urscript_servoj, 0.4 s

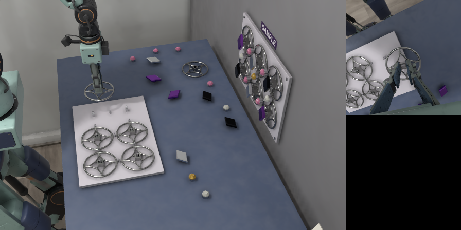R joints -64 24 -42 134 31 31 6, 337 154 93, 1 1 -100, 14 99 1, 18. Torso joints 381. Base. Camera 339 -1037 1010, 15 73 -67, 98 -22 -1
servoj([-1.1193, 0.4156, -0.7301, 2.3328, 0.5461, 0.5484, 0.0980])
rq_move(222)
set_torso([0.381])
set_base([0.000, 0.000, 0.0000])

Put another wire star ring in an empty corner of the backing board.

servoj([-0.9275, 0.3732, -0.6338, 2.4844, 0.5677, 0.4121, -0.2097])
rq_move(231)
set_base([0.000, 0.000, 0.0001])
